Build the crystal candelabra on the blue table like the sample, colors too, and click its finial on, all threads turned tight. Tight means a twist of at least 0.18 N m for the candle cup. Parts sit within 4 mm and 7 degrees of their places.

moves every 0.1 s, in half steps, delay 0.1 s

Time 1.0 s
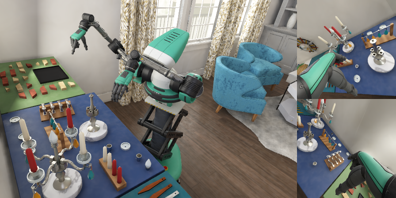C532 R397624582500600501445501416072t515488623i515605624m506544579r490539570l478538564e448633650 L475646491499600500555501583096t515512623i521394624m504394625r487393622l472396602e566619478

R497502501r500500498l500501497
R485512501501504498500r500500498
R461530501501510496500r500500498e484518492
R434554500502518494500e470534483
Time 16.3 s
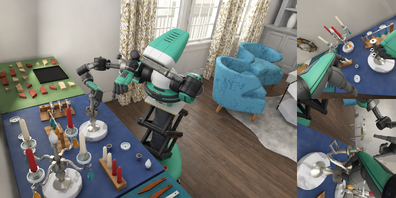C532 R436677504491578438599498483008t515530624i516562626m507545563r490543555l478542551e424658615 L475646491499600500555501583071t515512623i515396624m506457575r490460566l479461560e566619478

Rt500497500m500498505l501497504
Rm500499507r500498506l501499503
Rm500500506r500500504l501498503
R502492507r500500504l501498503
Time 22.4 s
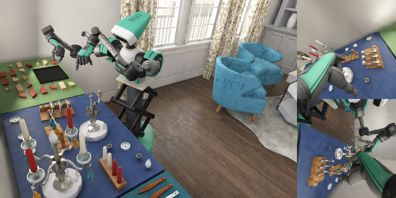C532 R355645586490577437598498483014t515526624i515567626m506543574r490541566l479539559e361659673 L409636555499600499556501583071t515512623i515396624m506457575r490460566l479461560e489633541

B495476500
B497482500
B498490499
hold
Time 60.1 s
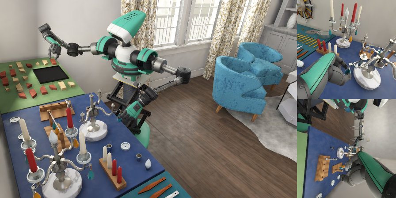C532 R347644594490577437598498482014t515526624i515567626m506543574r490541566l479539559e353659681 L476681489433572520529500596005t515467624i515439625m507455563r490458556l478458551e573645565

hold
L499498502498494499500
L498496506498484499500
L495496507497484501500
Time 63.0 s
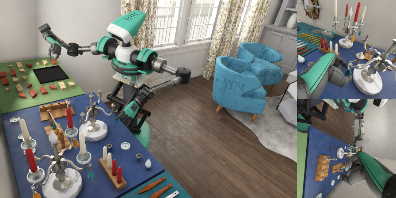C532 R347644594490577437598498482014t515526624i515567626m506543574r490541566l479539559e353659681 L472684490431571512517501598014t515473624i516433626m507456566r490460559l478459552e573645566

Lm500500502r500500502l500501503
Lr500500502l500500503
Lm500500502r500500502l501500502
Lm500500502r500500502l501501502
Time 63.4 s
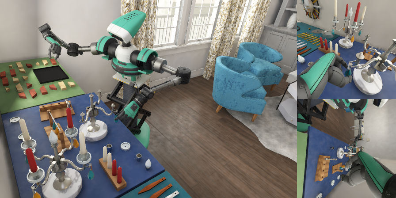C532 R347644594490577437598498482014t515526624i515567626m506543574r490541566l479539559e353659681 L472684490431571512517501598014t515474624i516432626m507456570r490460563l478461557e573645566

Lm500500502r500500502l501500501
L502498501m500500502r500500502l500500501
L506492500m500500502
L513486498m499500502
L518482498
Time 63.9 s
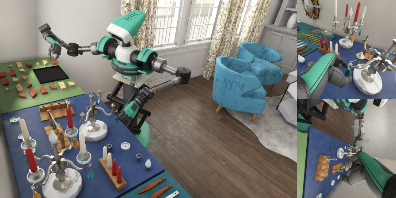C532 R347644594490577437598498482014t515526624i515567626m506543574r490541566l479539559e353659681 L472684490431571512518501598014t515474624i516432626m507456572r490460566l479461559e573645566

L518482496m500500501
L516480497
L516480497
L518482498
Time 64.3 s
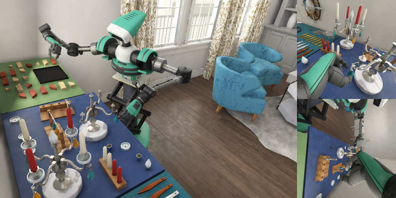C532 R347644594490577437598498482014t515526624i515567626m506543574r490541566l479539559e353659681 L475680490431571511517501598014t515474624i516432626m506457574r490460566l479461559e575644568

L518482496
L521474495500506500500
L524462493501516498500
L522440491501526498500
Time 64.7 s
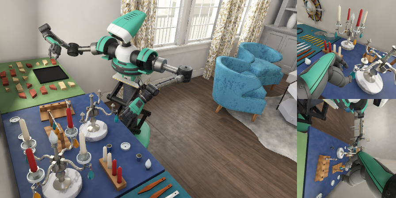C532 R347644594490577437598498482014t515526624i515567626m506543574r490541566l479539559e353659681 L479676489431571512519501598014t515474624i516432626m506457574r490460566l479461559e576644569

L515420493500534500500
L504404495499540502500
L494396498500544500500
L484392498500546500500
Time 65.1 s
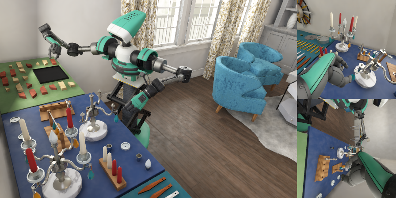C532 R347644594490577437598498482014t515526624i515567626m506543574r490541566l479539559e353659681 L483662488435571526539501592014t515474624i516432626m506457574r490460566l479461559e573644565

L479396499500546500500
L479414499500538500500e430480441
L485434501500530500500e443474459
L491460501500518500500e464480477
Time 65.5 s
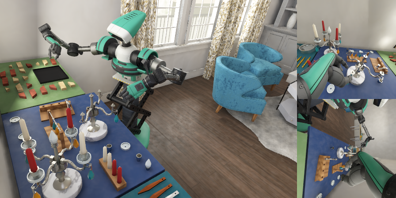C532 R347645594490577437598498482014t515526624i515567626m506543574r490541566l479539559e353659682 L480642489446572544565501576014t515474624i516432626m506457574r490460566l479461559e560642553

Le482496490
hold
hold
hold
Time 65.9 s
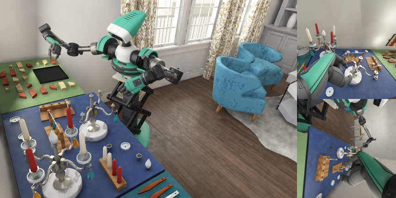C532 R347644594490577437598498482014t515526624i515567626m506543574r490541566l479539559e353659682 L479637489450572549571501571014t515474624i516432626m506457574r490460566l479461559e555640550

hold
hold
B499506500
B498516500
B496529500
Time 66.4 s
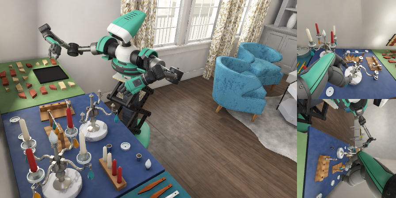C532 R347645593490577437598498482014t515526624i515567626m506543574r490541566l479539559e353659681 L479637489450572548570501571014t515474624i516432626m506457574r490460566l479461559e556640550

B495541501
B494550501
B494554501
L503500499 B493554501
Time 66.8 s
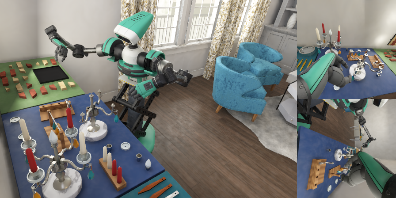C532 R363644585490577437598498483014t515526624i515567626m506543574r490541566l479539559e367659674 L495637481450572548570501571014t515474624i516432626m506457574r490460566l479461559e569640543

B494551501
B495545500
B496535500
B497523501
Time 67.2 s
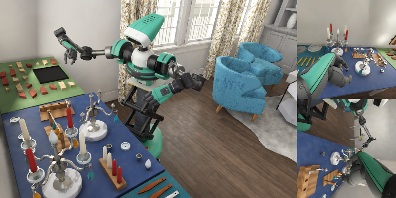C532 R381644576490577437598498483014t515526624i515567626m506543574r490541566l479539559e385659665 L514637472449571548570501571014t515474624i516432626m506457574r490460566l479461559e588640534

hold
hold
hold
hold
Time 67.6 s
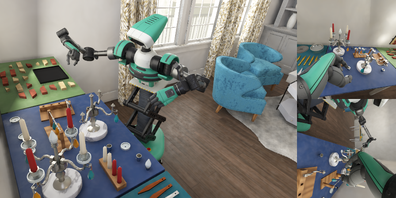C532 R384644574490577437598498483014t515526624i515567626m506543574r490541566l479539559e390659662 L517637470450572548570501571014t515474624i516432626m506457574r490460566l479461559e593640531

hold
hold
R498492480500506500500t500499500i500501500
R493488459500512500500
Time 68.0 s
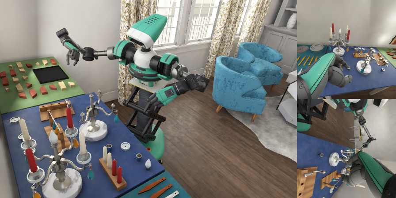C532 R385644574490577437598498483014t515526624i515567626m506543574r490541566l479539559e390659662 L517637470450572548570501571014t515474624i516432626m506457574r490460566l479461559e593640531

R490484431499518502500
R494486409501522504500
R501490390500526506500
R508498382498528506500
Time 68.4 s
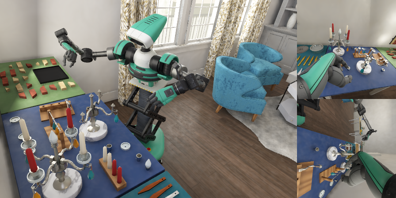C532 R383642559481577440596500470015t514526624i515568626m506543574r490541566l479539559e389657652 L517637470450572548570501571014t515474624i516432626m506457574r490460566l479461559e593640531

R510510381497528508500
R514522382495528509500
R518534383494526511500
R521542386492524512500
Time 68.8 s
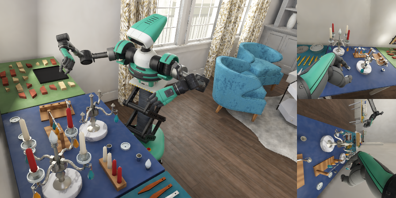C532 R384644536466575443588504453015t514526624i515568626m506543574r490541566l479539559e391656636 L517637470450572548570501571014t515474624i516432626m506457574r490460566l479461559e593640531

R523550392491522514500
R526558397489522513500
R528568402486520514500
R529574406484520516500
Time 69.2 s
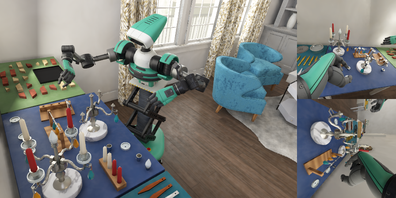C532 R389655514452569446579508440015t514526624i515568626m506543574r490541566l479539559e396659625 L517637470450572548570501571014t515474624i516432626m506457574r490460566l479461559e593640531

R529582411482518515500
R530586415480516514500
R528594421479514516500
R528598427478514515500
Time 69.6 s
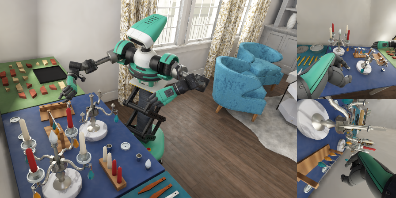C532 R394670497439557445571508430015t514526624i515568626m506543574r490541566l479539559e402666617 L517637470450572548570501571014t515474624i516432626m506457574r490460566l479461559e593640531

R526602433478514515500
R526600439478514515500
R521588452481510512500
R518572466482508509500
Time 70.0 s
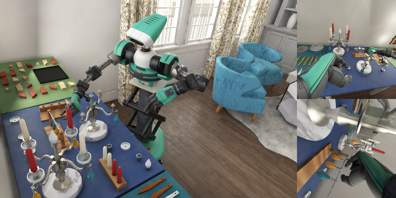C532 R398689483429543444563504422015t514526624i515568626m506544574r490541566l479539559e412677611 L517637470450572548570501571014t515474624i516432626m506457574r490460566l479461559e593640531

R507552479487506508500
R505538487492504506500
R502520494494502504500
hold
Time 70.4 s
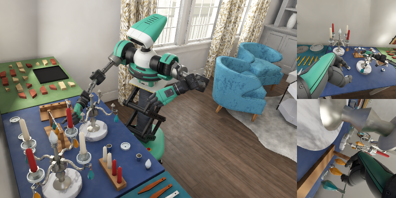C532 R400698479425535444560501420015t514526624i515568626m506544574r490541566l479539559e419683609 L517637470450572548570501571014t515474624i516432626m506457574r490460566l479461559e593640531

R500502500
hold
hold
R495500502501500498500
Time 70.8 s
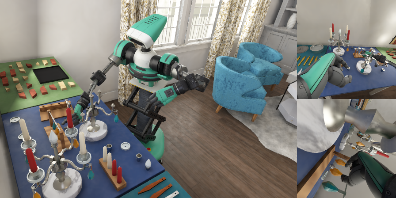C532 R400699479425534444560500420015t514526624i515568626m506543574r490541566l479539559e420684608 L517637470450572548570501571014t515474624i516432626m506457574r490460566l479461559e593640531

R489502502
R482504498
R480508491
R476510483
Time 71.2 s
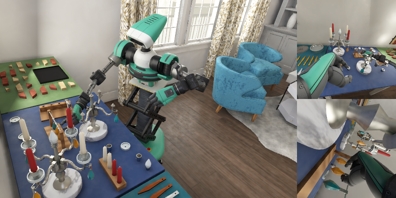C532 R398700479425535444560500420015t514526624i515568626m506544574r490541566l479539559e420684608 L517637470450572548570501571014t515474624i516432626m506457574r490460566l479461559e593640531

R475510481
R477510481
R482508485
R486506491
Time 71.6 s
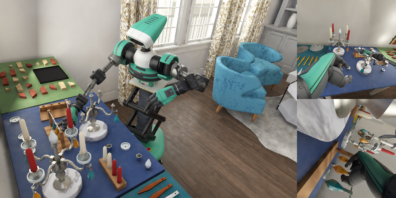C532 R393702475425535444560500420015t514526624i515568626m506544574r490541566l479539559e421680605 L517637470450572548570501571014t515474624i516432626m506457574r490460566l479461559e593640531

R491502495
hold
R498500499
hold
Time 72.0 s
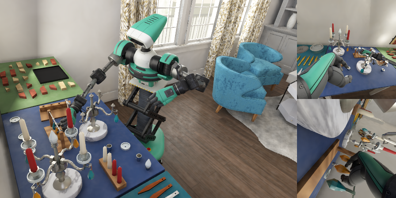C532 R391703474425535444560500420015t514526624i515568626m506544574r490541566l479539559e422678603 L517637470450572548570501571014t515474624i516432626m506457574r490460566l479461559e593640531

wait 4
R499498502
hold
hold
R499500502
hold
hold
Rt500505500i500494500
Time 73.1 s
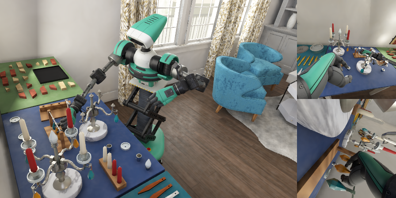C532 R391703474425535444560500420015t514526624i515568626m506544574r490541566l479539559e421678603 L517637470450572548570501571014t515474624i516432626m506457574r490460566l479461559e593640531

hold
Ri500494500
Rt501504500i501493500
Rt500501500i500498499
